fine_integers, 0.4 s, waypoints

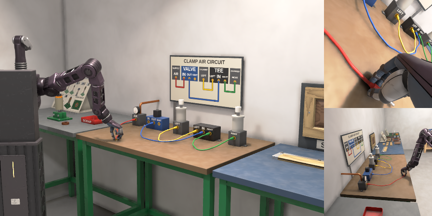R 62 -527 13, -3 0 -100, 20 -98 0, 8, tips 12 26 105, 20 46 106, 5 48 106, -8 34 55, -18 33 49. Base. Camera -2134 -738 549, 99 -2 -16, -3 -100 0
6161,-52680,1270,-31253,-3170,419,823,1249,2634,10500,2006,4635,10570,535,4798,10552,-816,3422,5490,-1782,3334,4946,0,0,0

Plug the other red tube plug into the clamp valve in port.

6132,-52699,3337,-31887,-3213,544,0,1553,5467,9403,1759,3531,10072,447,3434,9927,-814,3422,5200,-1760,3336,4669,9,18,1
